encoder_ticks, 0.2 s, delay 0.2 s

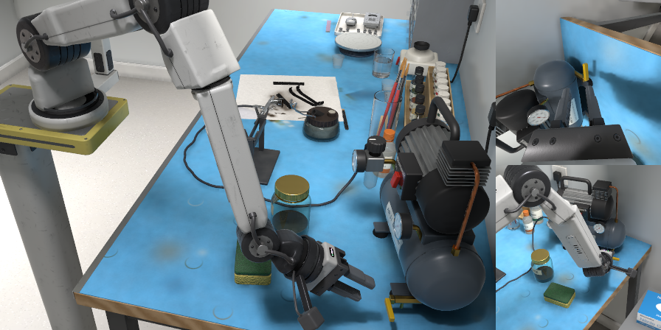R joints 25 62 98 -52 -43 109, 660 -146 89, 81 21 -54, -53 -13 -84, 22. Camera 632 -718 696, -21 80 -57, 97 25 0
2334,2752,3164,1462,1560,3284,22

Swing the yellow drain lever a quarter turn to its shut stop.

2335,2816,3100,1471,1535,3277,22
